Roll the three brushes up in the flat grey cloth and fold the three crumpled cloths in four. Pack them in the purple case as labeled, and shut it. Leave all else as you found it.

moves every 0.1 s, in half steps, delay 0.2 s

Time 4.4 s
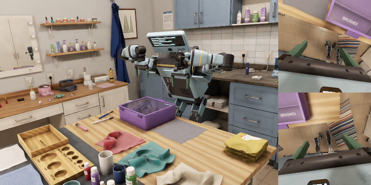C516 R505595696500600499428500570110e467553763 L570604626500600501428499569110e646563617

hold
R495496491 L500494487
R487490477499498502500 L499484472498498503500
R477484462498498503500 L498472448495498504500
R469478448495498504500 L496462426494498505500
R465476437494496505500 L496454414492496507500
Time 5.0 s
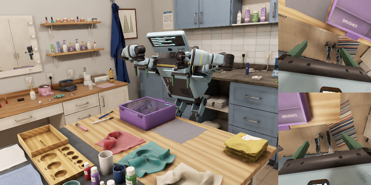C516 R502593692499600498428500569110e468552760 L570601620499600499427499569110e646563617

R462476435494496505500e520488465 L496454411492496507500
R462474435495496506500 L496454411491496505500
R463472436494496505500 L496454411491496505500e485482503
R463474436494496505500 L495452412492496507500e479480504
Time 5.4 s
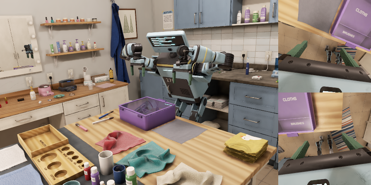C516 R495588680496600495426501567110e470551754 L569593603495600495426499567110e646562617

R461474437494496505500 L496452411492496507500e473484502
R462474438495496506500 L497454412491496505500e468482503
R463474436495496506500 L495454412491496505500e461478505
R463474436492496507500 L495454412492496507500
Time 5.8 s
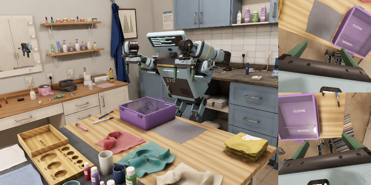C516 R487582666493599491424501565110e476550745 L568582584490599489424500565110e641558618

R463474436492496507500 L495454412492496507500
R467478444494498505500 L494460422491496505500
R475484458495498504500 L495470441492498504500
R484490475 L498482463
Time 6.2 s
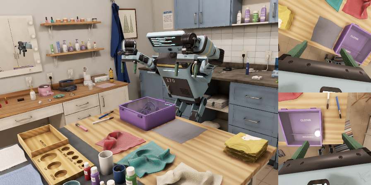C516 R479576653489598486422500563110e484549734 L567573565486598484422499563110e630553619

L498492486
R500498497
hold
hold
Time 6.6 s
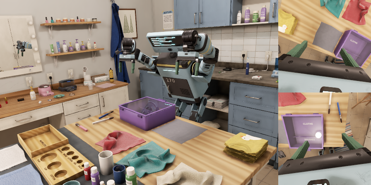C516 R476575648488598485422500562110e490549728 L567569559485597481422500562110e622551620

hold
L498500499 B503501503
B511502509
B523505518
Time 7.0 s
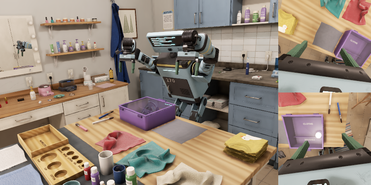C516 R476574648488598484422500562110e490549728 L567569559485597481422500562110e622551620

B535508527
B545510535
B552512541
B558514546
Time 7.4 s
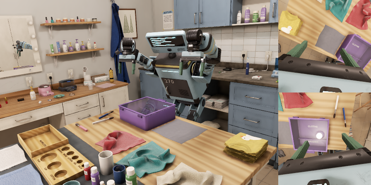C516 R477574631489598483418500557110e486549715 L573569548486597480418500557110e623551614

B562516549
B564517551
B564516551
B561515550
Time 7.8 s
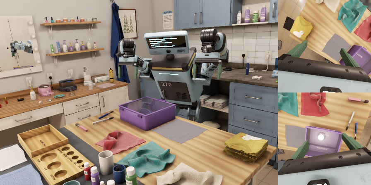C516 R483574587492598482410500543110e479549668 L592569520490597478410500543110e632551592

B557514546
B551513541
B543510534
B533508526
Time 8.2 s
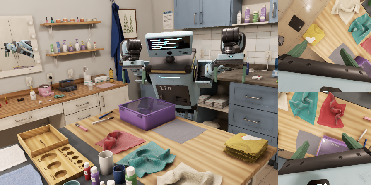C516 R493575553494598481405500532110e479549638 L609570501492597477405500532110e639551579

B522505517
B510502509
hold
hold
